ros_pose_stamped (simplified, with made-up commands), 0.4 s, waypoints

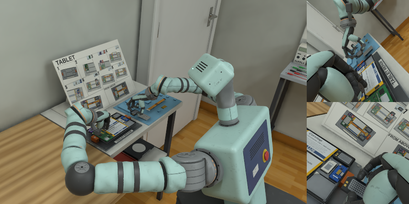R 592 -83 35, 0 32 -95, 100 1 0, 15, tips 14 20 91, 14 57 92, 5 37 54. L 575 122 71, 3 -32 -95, -8 94 -32, 0, tips 18 -37 67, 15 -40 104, 5 -37 62. Base. Camera -104 866 814, 46 -73 -52, -81 -58 10
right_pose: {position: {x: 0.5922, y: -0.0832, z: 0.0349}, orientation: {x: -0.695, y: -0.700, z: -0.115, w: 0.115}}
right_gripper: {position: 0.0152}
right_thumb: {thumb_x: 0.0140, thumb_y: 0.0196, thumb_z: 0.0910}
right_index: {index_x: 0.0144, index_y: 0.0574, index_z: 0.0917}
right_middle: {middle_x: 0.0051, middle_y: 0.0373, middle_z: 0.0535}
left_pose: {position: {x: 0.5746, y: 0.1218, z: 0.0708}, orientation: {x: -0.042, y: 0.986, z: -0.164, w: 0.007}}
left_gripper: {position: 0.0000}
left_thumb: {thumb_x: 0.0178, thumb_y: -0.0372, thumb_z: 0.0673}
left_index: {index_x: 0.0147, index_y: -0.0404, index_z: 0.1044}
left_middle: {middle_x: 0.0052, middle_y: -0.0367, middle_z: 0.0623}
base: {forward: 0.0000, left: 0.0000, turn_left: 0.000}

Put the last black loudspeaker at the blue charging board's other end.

right_pose: {position: {x: 0.5796, y: -0.0358, z: 0.0244}, orientation: {x: -0.695, y: -0.700, z: -0.116, w: 0.117}}
right_gripper: {position: 0.0001}
right_thumb: {thumb_x: 0.0140, thumb_y: 0.0229, thumb_z: 0.0895}
right_index: {index_x: 0.0152, index_y: 0.0527, index_z: 0.0901}
right_middle: {middle_x: 0.0051, middle_y: 0.0368, middle_z: 0.0541}
left_pose: {position: {x: 0.5747, y: 0.1216, z: 0.0709}, orientation: {x: -0.042, y: 0.986, z: -0.163, w: 0.006}}
left_thumb: {thumb_x: 0.0178, thumb_y: -0.0373, thumb_z: 0.0674}
left_index: {index_x: 0.0147, index_y: -0.0405, index_z: 0.1044}
left_middle: {middle_x: 0.0051, middle_y: -0.0361, middle_z: 0.0625}
base: {forward: 0.0000, left: 0.0001, turn_left: 0.000}
